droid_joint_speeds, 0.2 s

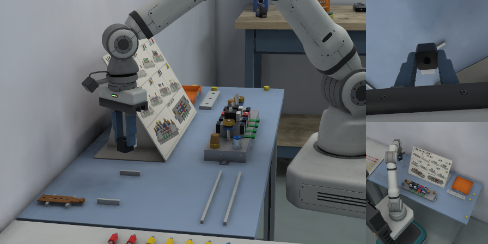R joints -41 31 91 0 58 -32, 494 379 104, 0 0 -100, 96 -29 0, 29. Torso joints 399. Camera -178 1516 566, 40 -86 -31, -91 -41 -2

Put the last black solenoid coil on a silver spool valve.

[0.24, -0.53, 0.43, 0.01, 0.14, 0.26, 1.00, 0.000]
